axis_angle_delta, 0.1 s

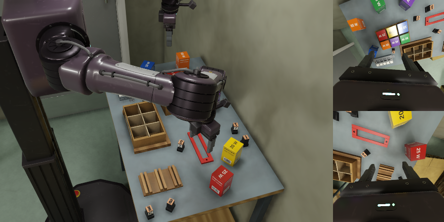R 456 -200 985, 0 0 -100, 36 -93 0, 80. L 477 251 1133, 0 -1 -100, -35 -94 1, 80. Base. Camera 120 -866 1867, 21 68 -71, 96 -29 1

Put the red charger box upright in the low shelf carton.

right position: 2.5 -5.5 0.0; rotation: 0.01 0.01 1.00 3.8
left position: 0.0 0.0 0.0; rotation: 0.85 0.52 0.08 0.1
base: 0.0 0.0 0.0
